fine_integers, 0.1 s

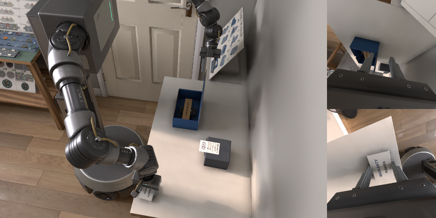R 394 -489 21, 0 0 -100, -99 11 0, 55. L 597 189 145, -2 -57 -82, 100 -2 0, 44. Base. Camera 542 -981 1156, -10 64 -76, 99 16 0
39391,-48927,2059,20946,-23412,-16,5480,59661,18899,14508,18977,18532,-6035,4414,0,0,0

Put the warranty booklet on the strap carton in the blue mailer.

39405,-48937,5339,20937,-23425,-2,4498,59646,18923,14520,18975,18529,-6035,4413,5,-1,2
